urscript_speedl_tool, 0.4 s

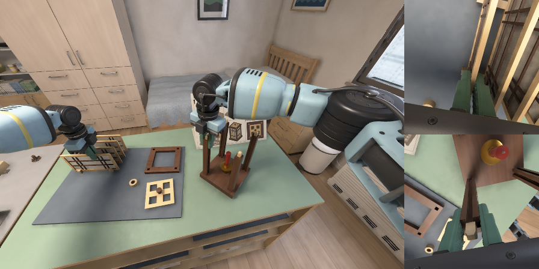R 18 385 391, 0 100 -1, 79 0 -61, 22. L -463 488 419, 1 100 1, -4 -1 100, 5. Base. Camera 606, 0 66 75, 100 0 0

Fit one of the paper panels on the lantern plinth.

speedl(in_tool([0.000, 0.000, 0.001, 0.00, 0.00, 0.00]), a=5) # right
rq_move(255) # right
speedl(in_tool([0.000, 0.002, -0.025, 0.00, 0.00, 0.00]), a=5) # left
rq_move(255) # left
set_base([0.000, 0.000, 0.000])
